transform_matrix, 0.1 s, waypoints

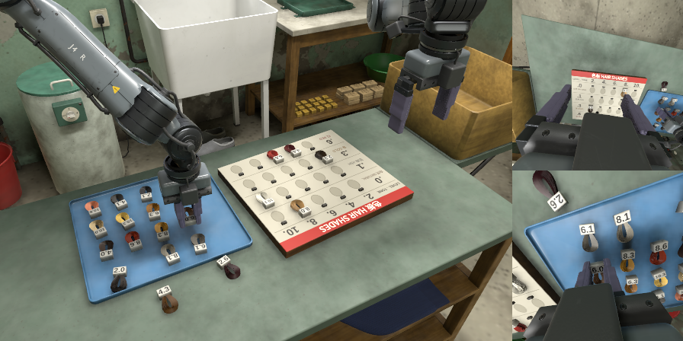R 210 -327 840, 0 0 -100, -11 -99 0, 23. L 388 62 1082, 0 0 -100, 0 -100 0, 94. Base. Camera 821 -481 1461, -70 35 -62, 45 89 1
right matrix: 0.994 -0.106 0.001 0.210 -0.106 -0.994 -0.001 -0.327 0.001 0.001 -1.000 0.840; gripper: 0.023
left matrix: 1.000 0.000 0.000 0.388 0.000 -1.000 -0.001 0.062 0.000 0.001 -1.000 1.082; gripper: 0.094
base: 0.000 0.000 0.000

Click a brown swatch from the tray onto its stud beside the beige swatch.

right matrix: 0.995 -0.099 0.000 0.218 -0.099 -0.995 0.002 -0.298 0.000 -0.002 -1.000 0.862; gripper: 0.000
left matrix: 1.000 0.000 0.000 0.389 0.000 -1.000 0.000 0.062 0.000 0.000 -1.000 1.083
